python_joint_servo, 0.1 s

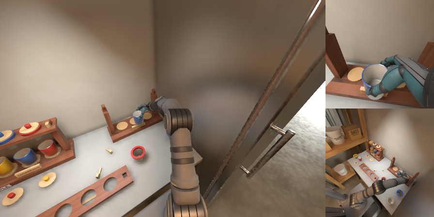R joints 30 45 9 76 56 39 -35, 641 -99 147, 14 63 -76, 97 -25 -3, 62, tips 13 2 105, 20 78 105, 5 77 105. Torso joints 587. Base. Camera 12 111 711, 66 -42 -62, -54 -84 0
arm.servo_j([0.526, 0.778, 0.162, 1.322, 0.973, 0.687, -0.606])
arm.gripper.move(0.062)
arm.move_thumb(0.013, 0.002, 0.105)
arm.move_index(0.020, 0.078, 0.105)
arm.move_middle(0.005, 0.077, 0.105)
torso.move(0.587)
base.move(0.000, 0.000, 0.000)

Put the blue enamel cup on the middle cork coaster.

arm.servo_j([0.378, 0.902, 0.096, 1.155, 0.971, 0.484, -0.394])
arm.gripper.move(0.047)
arm.move_thumb(0.014, 0.017, 0.105)
arm.move_index(0.019, 0.069, 0.106)
arm.move_middle(0.005, 0.070, 0.104)
